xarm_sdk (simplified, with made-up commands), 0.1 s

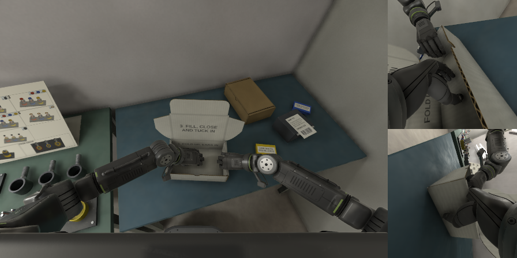R 405 -131 25, 48 16 -86, -9 99 13, 4, tips 20 31 103, 18 47 103, 4 47 104, -10 47 101, -23 49 92. L 406 7 16, 22 -1 -98, -8 100 -3, 43, tips 13 -12 104, 18 -67 105, 3 -67 105, -10 -68 102, -23 -69 92. Base. Head 0 56. Camera 120 -1 704, 56 0 -83, 0 -100 0
right.set_servo_cartesian([405.4, -130.7, 25.4, 171.6, 29.4, -178.8])
right.set_gripper_position(41)
right.move_thumb(20.0, 30.7, 103.3)
right.move_index(18.2, 47.3, 103.4)
right.move_middle(3.7, 47.1, 103.7)
right.move_ring(-9.8, 47.0, 101.3)
right.move_little(-23.1, 48.9, 92.2)
left.set_servo_cartesian([405.8, 7.1, 15.8, -178.3, 12.4, -174.8])
left.set_gripper_position(451)
left.move_thumb(13.0, -12.1, 104.1)
left.move_index(18.0, -67.5, 105.0)
left.move_middle(3.2, -67.4, 105.0)
left.move_ring(-10.2, -67.9, 102.5)
left.move_little(-23.0, -69.3, 91.7)
base.move(0.0, 0.0, 0.0)
head.move(-0.1, 56.0)

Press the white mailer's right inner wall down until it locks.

right.set_servo_cartesian([404.7, -128.7, 18.3, 171.6, 31.4, -178.3])
right.set_gripper_position(0)
right.move_thumb(17.2, 58.5, 89.2)
right.move_index(17.2, 37.6, 99.3)
right.move_middle(3.8, 42.2, 101.5)
right.move_ring(-9.6, 44.7, 100.5)
right.move_little(-23.1, 48.8, 92.1)
left.set_servo_cartesian([405.0, 7.4, 7.3, -177.2, 12.0, -174.7])
left.set_gripper_position(435)
left.move_thumb(18.8, -13.3, 105.1)
left.move_index(18.1, -67.5, 104.9)
left.move_ring(-10.1, -68.1, 102.5)
left.move_little(-22.9, -69.5, 91.7)
base.move(0.0, -0.1, 0.0)
